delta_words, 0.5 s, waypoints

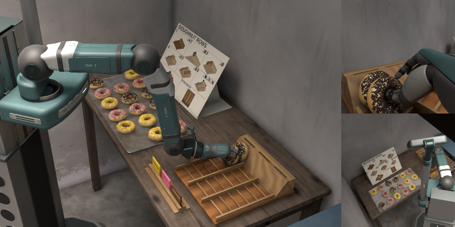R 247 1058 1257, 69 60 40, 70 -44 -56, 17, tips 15 25 124, 15 70 125, 7 44 64. Base. Camera 1903, 1 57 82, 100 -1 0

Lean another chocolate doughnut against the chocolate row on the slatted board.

R left 45 up 40 away 13 tipnear 2 ccw 2 tipleft 2 open 3t501497500i500501500m500499509 B500500500
